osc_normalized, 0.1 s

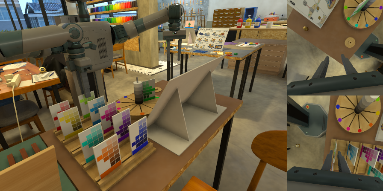R 422 -258 136, 0 0 -100, 100 -1 0, 21. L 503 303 190, 0 0 -100, -72 -70 0, 52. Base. Camera 1090 -546 431, -65 63 -43, 71 70 -6

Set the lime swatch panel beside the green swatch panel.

[0.003, -0.005, -0.007, 0.000, 0.000, 0.000, 0.68, 0.000, 0.000, 0.000, 0.000, 0.000, 0.000, 0.19, 0.000, 0.000, 0.000]
